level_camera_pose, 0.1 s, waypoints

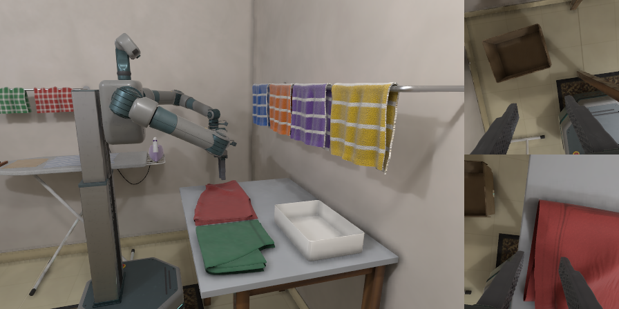R -60 538 1610, 3 99 -14, 24 -14 -96, 53. L -124 451 1880, 0 100 0, 25 0 -97, 70. Base. Camera 1392, 0 24 97, 100 0 0
R485635653503599486524486404053 L469613720500600500525500403070 B500500500

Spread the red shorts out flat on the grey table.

R485638653503599487524486404051
